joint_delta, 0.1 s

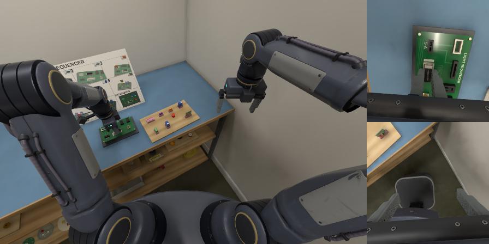R joints -9 9 10 95 -21 83 22, 403 -190 251, 0 0 -100, 0 -100 0, 110. L joints -16 32 -40 101 1 47 100, 451 325 47, 0 0 -100, 88 48 0, 13. Torso joints 446. Camera 47 0 651, 60 0 -80, -1 -100 0

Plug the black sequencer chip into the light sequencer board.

L502502501501501496499487
